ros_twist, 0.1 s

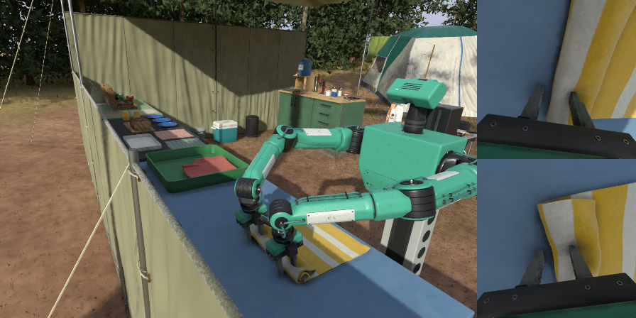R 729 -133 25, -21 1 -98, -98 0 21, 42. L 735 62 25, -21 1 -98, -98 1 21, 43. Base. Camera 1278 626 670, -49 -80 -34, -86 51 3

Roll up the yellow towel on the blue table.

right_twist: {linear: {x: -0.017, y: -0.003, z: -0.009}, angular: {x: 0.01, y: 0.04, z: 0.00}}
right_gripper: {position: 0.035}
left_twist: {linear: {x: -0.019, y: 0.001, z: 0.007}, angular: {x: 0.00, y: 0.03, z: 0.00}}
left_gripper: {position: 0.035}
cmd_vel: {linear: {x: 0.000, y: 0.000}, angular: {z: 0.00}}
